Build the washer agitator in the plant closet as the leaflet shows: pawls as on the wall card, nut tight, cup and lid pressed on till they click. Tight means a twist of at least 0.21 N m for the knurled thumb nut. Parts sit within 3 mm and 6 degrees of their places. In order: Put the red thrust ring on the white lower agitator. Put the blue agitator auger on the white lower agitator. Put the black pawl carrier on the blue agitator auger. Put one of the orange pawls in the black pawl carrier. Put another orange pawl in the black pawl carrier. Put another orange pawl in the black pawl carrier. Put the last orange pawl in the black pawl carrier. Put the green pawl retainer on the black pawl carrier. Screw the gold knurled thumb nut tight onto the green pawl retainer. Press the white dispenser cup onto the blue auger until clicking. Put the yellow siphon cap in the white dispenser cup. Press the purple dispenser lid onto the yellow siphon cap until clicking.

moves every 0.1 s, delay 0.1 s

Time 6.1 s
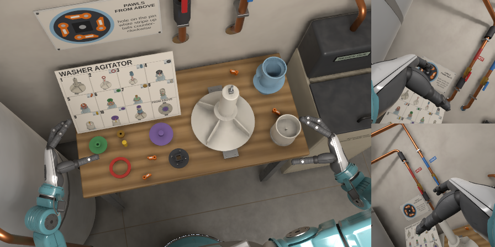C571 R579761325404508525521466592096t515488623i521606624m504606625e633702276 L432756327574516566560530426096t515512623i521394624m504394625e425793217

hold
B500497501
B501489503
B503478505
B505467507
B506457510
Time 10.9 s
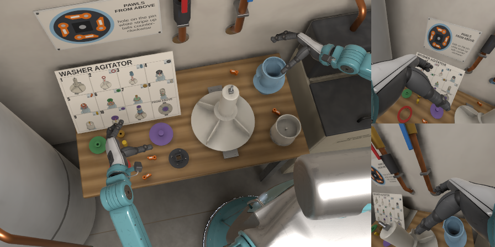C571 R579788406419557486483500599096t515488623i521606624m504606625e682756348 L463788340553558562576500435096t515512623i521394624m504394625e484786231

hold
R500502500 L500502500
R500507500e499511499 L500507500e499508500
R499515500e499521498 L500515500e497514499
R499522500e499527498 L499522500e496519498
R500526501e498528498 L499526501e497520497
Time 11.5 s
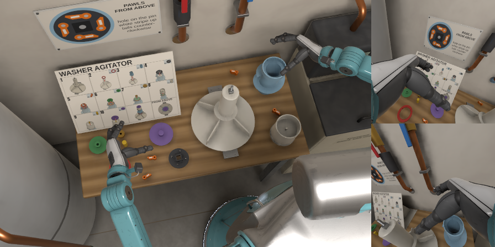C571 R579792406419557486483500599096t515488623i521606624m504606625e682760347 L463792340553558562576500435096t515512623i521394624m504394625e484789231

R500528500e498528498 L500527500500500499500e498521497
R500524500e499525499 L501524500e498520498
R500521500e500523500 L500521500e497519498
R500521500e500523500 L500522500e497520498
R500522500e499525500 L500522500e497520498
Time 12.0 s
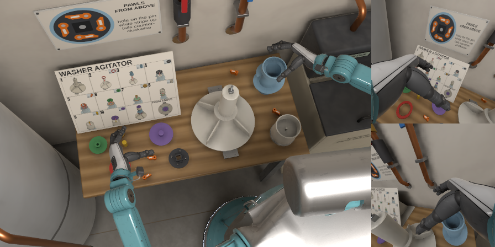C571 R579805406419557486483500599096t515488623i521606624m504606625e681774346 L463805340553557562576499435096t515512623i521394624m504394625e482800229

R500522500e499524500 L500522500e497520499
R500521500e499524500 L500521500e497520499
R500521500e499525499 L500521500e497520498
R500518500e500524499 L500518500e496518498
R500512500e501520500 L500512500e494516498
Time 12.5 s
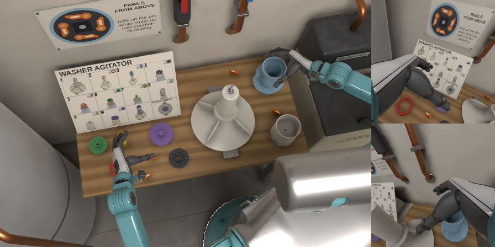C571 R579817406419557486483500599096t515488623i521606624m504606625e681787346 L463817340553557562576499435096t515512623i521394624m504394625e481811228

Re500512499 Le495508498
R500500499 L500500500
hold
hold
hold
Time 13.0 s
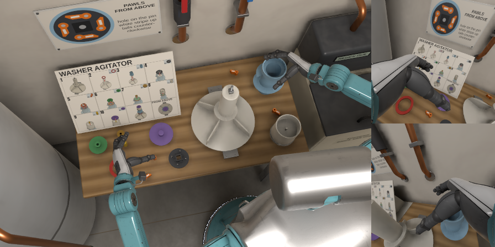C571 R579819406419557486483500599096t515488623i521606624m504606625e681792346 L463819340553557562576500435096t515512623i521394624m504394625e479814228

hold
Lm500501500
Li498500500m500515500
Li496500500m500547485
Li495500500m501555465
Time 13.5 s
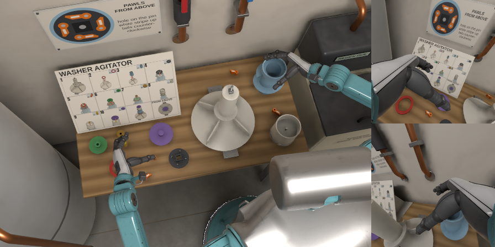C571 R579819406419557486483500599096t515488623i521606624m504606625e681792345 L463819340553557562576499435096t515512623i520394624m504403625e479814228

Lm502543453
Li498500500m502519463
hold
hold
hold
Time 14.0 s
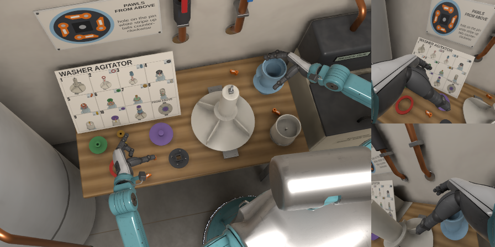C571 R579819406419557486483500599096t515488623i521606624m504606625e681792345 L463819340553557562576499435072t515512623i516395624m506456575e479814228

L489506496500498501500
L477514493500496501500t500488503i500511503m500500498
L468527492500495500500t500498501i500502501m500500499
L464539494500494500500t500489503i500511503
L465549494500493500500t500502499i500497499m500500501
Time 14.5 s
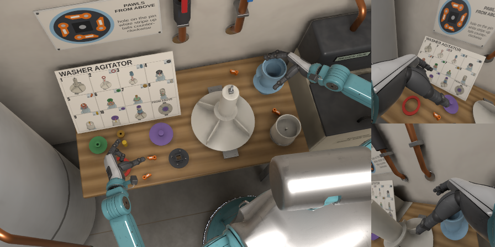C571 R579819406419557486483500599096t515488623i521606624m504606625e681792345 L453828337550557565580500439063t515507625i516400626m506456574e479814227

L467553494500492500500
L471556493500491500500t500504499i499496499
L475556492500490500500
L483551491500488501500
L488542491500488501500
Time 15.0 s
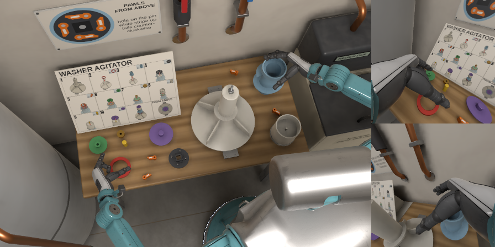C571 R579819406419557486483500599096t515488623i521606624m504606625e681792345 L437856334539557572588500452065t515508624i515399625m506456575e483818231

L494532492500489500500i500499500
L497522494500491500500
L500512496
hold
L500500500500499500500
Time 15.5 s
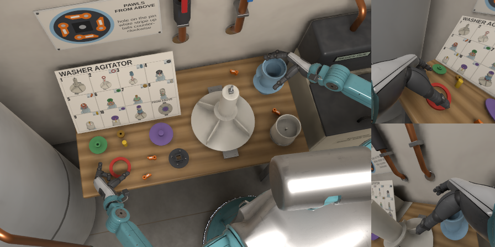C571 R579819406419557486483500599096t515488623i521606624m504606625e681792345 L434868331528557577594500466065t515508624i515399625m506456575e489822234

hold
hold
hold
L503506503
L506513505500501501500
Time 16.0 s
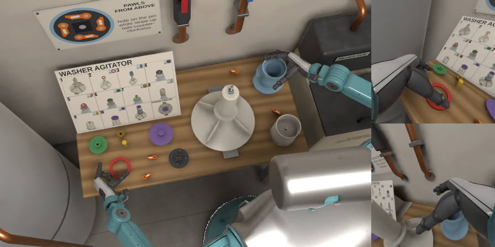C571 R579819406419557486483500599096t515488623i521606624m504606625e681792345 L434868331528557578594500466065t515508624i515399625m506456575e490822234

L508517506
L508519506
L505519504
L503517502
L501513500
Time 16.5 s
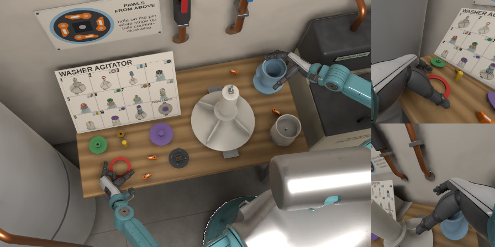C571 R579820406419557486483500599096t515488623i521606624m504606625e681792345 L437877334528557577594501466065t515508624i515399625m506456575e492824239

L500511500
L499506500
hold
hold
Lt498497500i500501500
Lt498495500i500503500
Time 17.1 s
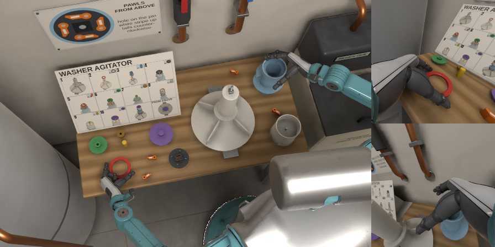C571 R579819406419557486483500599096t515488623i521606624m504606625e681792345 L437881334528557577594501466066t517509624i515399625m506456575e493825243

Lt498494500i500503500
Lt498493500i500500499
Lt498493500
Lt498493500
Lt498497500i500493498
Lt498494501i500497499m500500499
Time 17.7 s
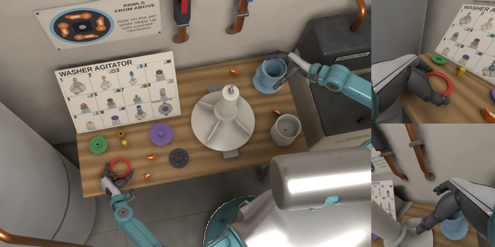C571 R579819406419557486483500599096t515488623i521606624m504606625e681792345 L437881334528557577594501466057t518503624i516406627m506456575e493825243

Lt498491501i500503500m500500497
Lt497490501i499503500
Lm500500497
Lm500500497
Lt498490501m500500497
Lm500500497
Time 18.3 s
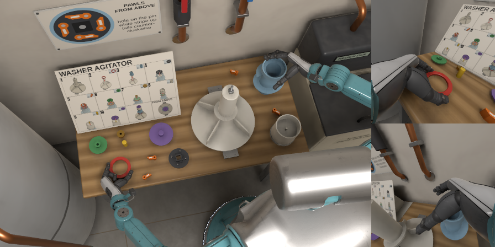C571 R579819406419557486483500599096t515488623i521606624m504606625e681792345 L437881334528557577594501466055t518501624i516406627m506456571e493825243

hold
Lm500500497
L500497500499500500500
L500488500
L504478503500503500500i500502500m500500497
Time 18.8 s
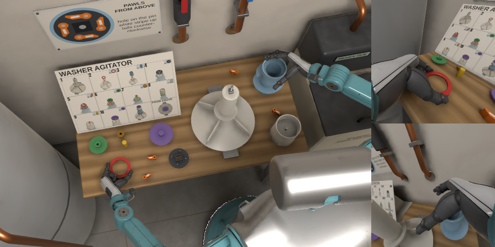C571 R579820406419557486483500599096t515488623i521606624m504606625e681792345 L437880334528557577594500465054t516500625i515406627m506456566e493825242

R500500500 L512472507500509500500
L522466513500515500500
L529458518500520500500t501492501m500499499
L536453521500521500500
L538450523500520500500
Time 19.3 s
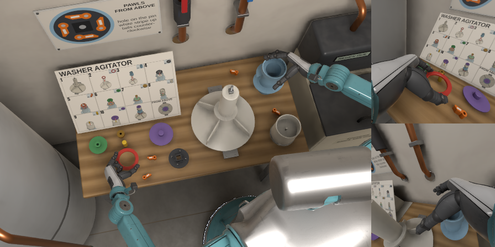C571 R579820406419557486483500599096t515488623i521606624m504606625e681792346 L448862340545558568583501445054t516500625i515406627m506456563e487821235

L540451524500518500500
L540453523500516499500
L540454523500515499500
L541454523501514500500
L542455524501513500500
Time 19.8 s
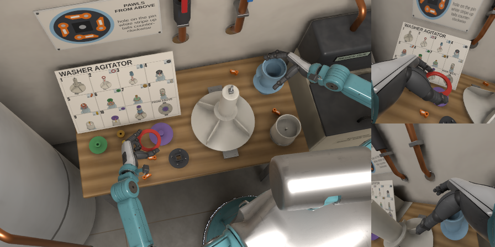C571 R579820406419557486483500599096t515488623i521606624m504606625e681792346 L470837351563558552563500423054t516500625i515406627m506455563e479817238

L542456524500512499500
L543456524500511499500
L545456524500511500500
L545457524500510500500
L545459524500510500500
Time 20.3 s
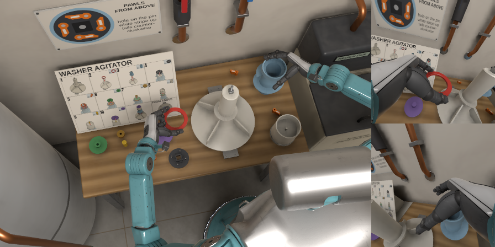C571 R579820406419557486483500599096t515488623i521606624m504606625e681793346 L494814363572558538546500411054t516500625i515406627m506455563e475815253

L546460524500510500500
L547460525500509500500
L548462525500509499500
L549464524501509499500
L546470522501509500500
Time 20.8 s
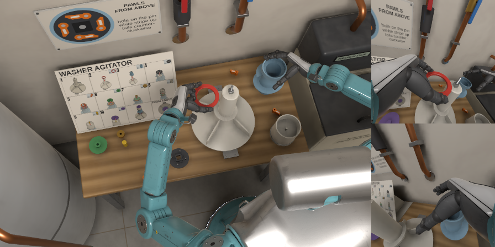C571 R579820406419557486483500599096t515488623i521606624m504606625e681793346 L520793375578558524530500405054t516500625i515406627m506455563e477810279

L541477520500508500500
L534485516500507500500t502492500e506483527
L526493511500506500500e497484515
L515498506e495489507
L505500502500501500500e497496502
